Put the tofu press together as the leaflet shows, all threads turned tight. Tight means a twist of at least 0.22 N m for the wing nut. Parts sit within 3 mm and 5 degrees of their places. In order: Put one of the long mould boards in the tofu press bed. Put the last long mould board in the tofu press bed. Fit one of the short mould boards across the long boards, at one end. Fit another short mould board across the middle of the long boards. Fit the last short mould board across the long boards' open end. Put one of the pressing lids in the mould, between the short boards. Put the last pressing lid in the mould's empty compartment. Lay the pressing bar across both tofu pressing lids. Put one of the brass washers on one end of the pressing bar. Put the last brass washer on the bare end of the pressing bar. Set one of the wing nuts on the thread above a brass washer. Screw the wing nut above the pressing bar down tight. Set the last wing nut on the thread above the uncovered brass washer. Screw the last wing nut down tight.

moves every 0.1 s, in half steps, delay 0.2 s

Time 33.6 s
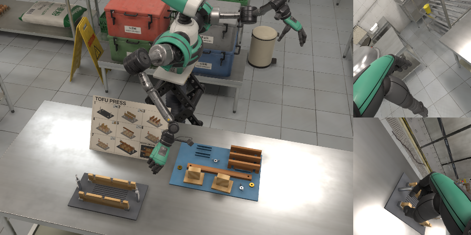C544 R488848528461592507479499402013t515527624i515566626m506544574r490540566l478539559e465745592 L656767676500600500406500534096t515512623i521394624m504394625r487393622l472396602e611770749

R605506549
R605508549
R605508549502500501500
R605506549t500499500i500501500
R603506547500500503500
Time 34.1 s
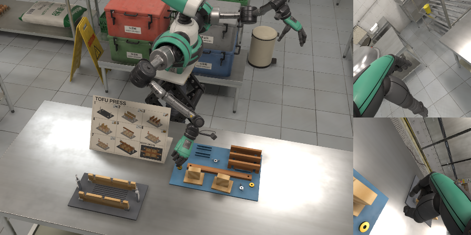C544 R515850541459591508479499402013t515527624i515567626m506544574r490540566l478539559e472759584 L656767676500600500406500534096t515512623i521394624m504394625r487393622l472396602e611770749

R603506547500502503500
R603508547503502503500
R606506547503500503500
R605508549
R605508549500500503500e592580507
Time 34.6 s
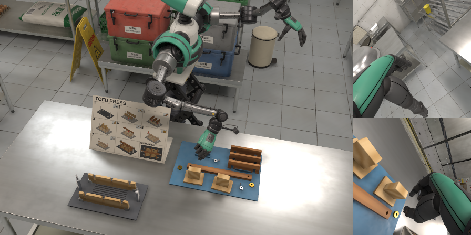C544 R542852553457590510479500402014t515526624i515567626m506544575r490540566l478539559e487783579 L656767676500600501406500534096t515512623i521394624m504394625r487393622l472396602e611770749

R602508549e600540506
R599506546500500503500t500499500e604504505
R600506545e609486508
R602508546e611490518
R606510547502500501500e611498531
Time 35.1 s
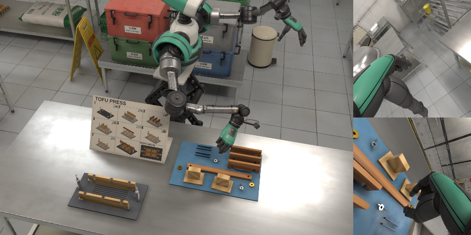C544 R571854566455588510478500402015t515526624i515567626m506544575r490540566l478539559e512792581 L656767676500600501406500534096t515512623i521394624m504394625r487393622l472396602e611770749

R605514549i500501500e608508544
R599520546502500501500e601514553
R588524543e594516558
R566532533500500500500
R541536520500498500500
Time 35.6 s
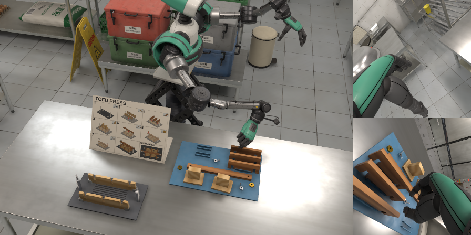C544 R594858577453588511478501402015t515526624i515568626m506544575r490540566l478539559e540794593 L656767676500600500406500534096t515512623i521394624m504394625r487393622l472396602e611770749

R517528508
hold
hold
hold
R498512496
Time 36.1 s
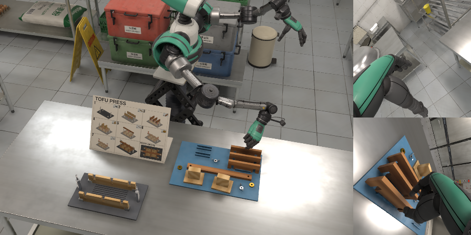C544 R599864579453588511479500402015t515526624i515568626m506544575r490540566l478539559e546796598 L656767676500600500406500534096t515512623i521394624m504394625r487393622l472396602e611770749

R498526493
R497532495
R498530496t500503500i500496500
R498528499t500505500i500494500
R498526499i500494500
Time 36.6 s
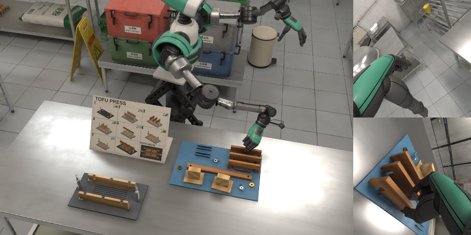C544 R599869578453588511479501402014t515526624i515567626m506544575r490540566l478539559e546799600 L656767676500600500406500534096t515512623i521394624m504394625r487393622l472396602e611770749

R500516500t500504500i500494500
Rt500504500i501494500
Rt500504500i501494500
Rt500504500i501494500
Rt500501500i500497499
